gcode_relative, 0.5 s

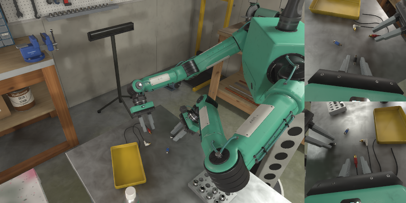R 596 180 17, -38 61 -70, 85 53 -1, 32. L 469 213 18, 61 18 -77, 29 -96 0, 32. Camera 488 916 750, 10 -79 -61, -99 -11 -1

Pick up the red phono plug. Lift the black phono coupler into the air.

T1 G91 G1 X0.2 Y0.4 Z-0.3 A0.0 B0.0 C0.0 S4.6
T2 G91 G1 X0.3 Y-0.3 Z-1.0 A0.0 B0.0 C0.0 S3.1
